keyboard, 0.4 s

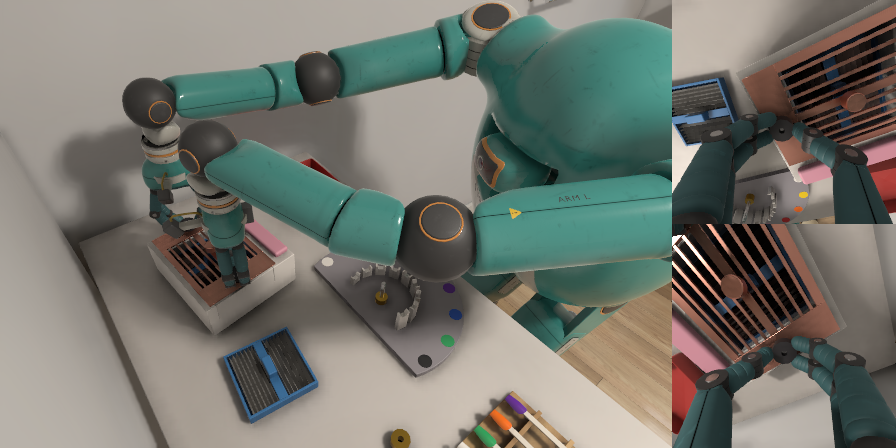R -265 530 555, 0 100 0, -98 0 -22, 18, tips 0 -20 145, 12 16 146, -12 15 146. L -155 530 441, 0 100 0, -30 0 96, 17, tips 0 17 146, 12 -16 146, -12 -19 147. Base. Camera 629, 1 69 72, 100 -2 0

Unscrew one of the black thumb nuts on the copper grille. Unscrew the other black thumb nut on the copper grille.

R> a1 w1 q47 x15 index 0 -1 0 middle 0 -1 0 L> a1 s1 q47 x15
